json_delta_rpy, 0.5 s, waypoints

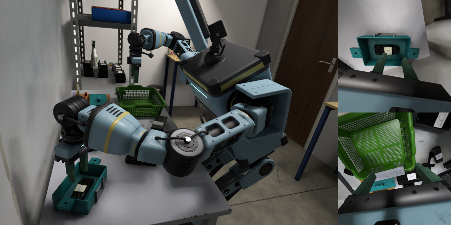R 383 -414 977, 0 0 -100, 0 100 0, 110. L 646 238 867, -1 -1 -100, 58 82 -1, 43. Base. Camera 580 821 1343, -30 -86 -41, -95 28 11

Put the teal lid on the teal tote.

{"right": {"position": {"x": 0.6, "y": -1.8, "z": -1.1}, "rotation": {"roll": 0.1, "pitch": 0.0, "yaw": 0.0}}, "left": {"position": {"x": 0.5, "y": -2.0, "z": 0.0}, "rotation": {"roll": 0.1, "pitch": 0.0, "yaw": 0.0}}, "base": {"forward": 13.4, "left": -41.8, "turn_left": -10.2}}
